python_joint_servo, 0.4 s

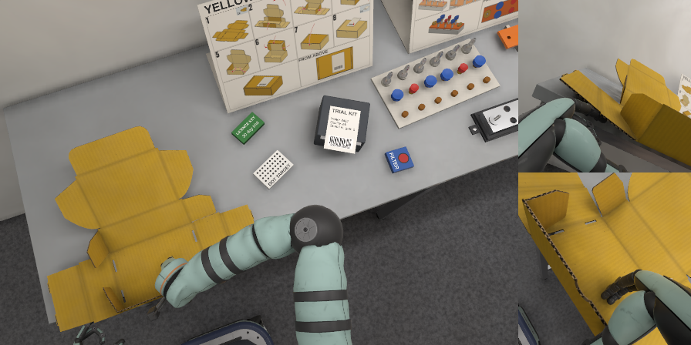R joints 92 43 -100 117 84 -69 109, 376 -48 877, -38 -2 -92, 90 22 -38, 66, tips 13 -5 104, 16 73 105, 4 74 104. L joints -26 16 -11 121 86 -25 14, 336 144 848, 37 -90 -24, -93 -37 -4, 44, tips 13 2 105, 17 -80 105, 4 -28 71. Torso joints 262. Base. Camera 281 -213 1932, 26 -9 -96, -34 -94 0
right.servo_j([1.614, 0.758, -1.744, 2.043, 1.465, -1.213, 1.902])
right.gripper.move(0.066)
right.move_thumb(0.013, -0.005, 0.104)
right.move_index(0.016, 0.073, 0.105)
right.move_middle(0.004, 0.074, 0.104)
left.servo_j([-0.448, 0.276, -0.185, 2.108, 1.506, -0.428, 0.242])
left.gripper.move(0.044)
left.move_thumb(0.013, 0.002, 0.105)
left.move_index(0.017, -0.080, 0.105)
left.move_middle(0.004, -0.028, 0.071)
torso.move(0.262)
base.move(0.000, 0.000, 0.000)

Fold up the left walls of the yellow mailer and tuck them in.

right.servo_j([1.600, 0.750, -1.749, 2.023, 1.480, -1.201, 1.874])
right.gripper.move(0.070)
right.move_thumb(0.013, -0.004, 0.105)
right.move_index(0.018, 0.080, 0.105)
right.move_middle(0.004, 0.078, 0.106)
left.servo_j([-0.267, 0.486, -0.166, 2.152, 1.561, -0.626, 0.524])
left.gripper.move(0.043)
left.move_index(0.017, -0.081, 0.105)
